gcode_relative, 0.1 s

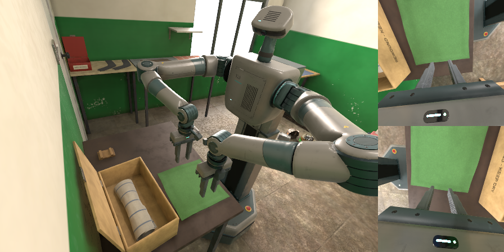R 464 8 81, 0 1 -100, 100 -7 0, 45. L 479 227 100, 0 0 -100, -100 6 0, 45. Base. Camera 850 526 739, -50 -65 -58, -83 55 10

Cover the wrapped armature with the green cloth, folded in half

T1 G91 G1 X0.1 Y0.1 Z-12.2
T2 G91 G1 X-0.6 Y0.4 Z-17.0
